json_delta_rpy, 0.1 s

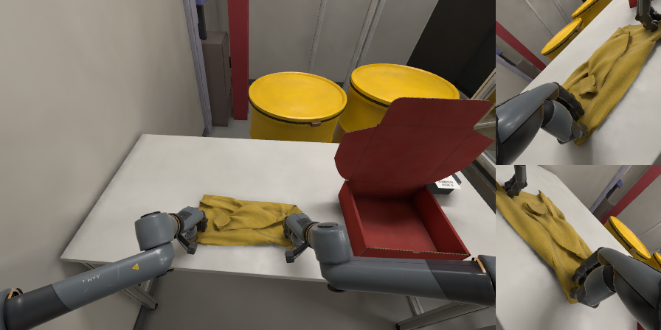R 454 -89 19, 0 0 -100, 93 37 0, 11, tips 17 34 123, 25 61 125, 6 62 124, -13 56 121. L 439 206 19, -1 -1 -100, -97 23 0, 16, tips 17 -31 124, 25 -64 125, 6 -63 125, -14 -63 121. Base. Head 7 46. Camera 129 10 669, 69 8 -72, 12 -99 0

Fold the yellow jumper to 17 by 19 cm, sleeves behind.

{"right": {"position": {"x": 0.7, "y": 0.3, "z": 4.7}, "grip": 0.17, "thumb": {"thumb_x": 0.0, "thumb_y": -1.1, "thumb_z": 0.0}, "index": {"index_x": 0.0, "index_y": 2.8, "index_z": -0.1}, "middle": {"middle_x": 0.0, "middle_y": 1.0, "middle_z": 0.0}, "ring": {"ring_x": -1.0, "ring_y": 3.1, "ring_z": 0.0}}, "left": {"position": {"x": -0.3, "y": -0.6, "z": 4.0}, "grip": 0.22}}
